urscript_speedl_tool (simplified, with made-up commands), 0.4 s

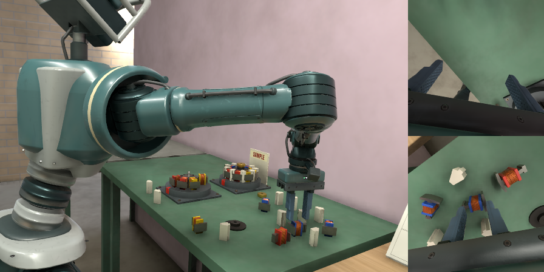R 262 329 829, 1 100 0, -96 1 -26, 35. L -251 255 1327, 0 100 0, 97 -1 -25, 110. Base. Camera 1206, 1 16 99, 100 -5 0

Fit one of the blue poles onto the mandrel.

right: speedl(in_tool([-0.002, -0.001, 0.032, 0.00, 0.00, -0.02]), a=5)
right: rq_move(173)
left: speedl(in_tool([0.000, 0.000, 0.000, 0.00, 0.00, 0.00]), a=5)
left: rq_move(0)
set_base([0.000, 0.000, 0.000])
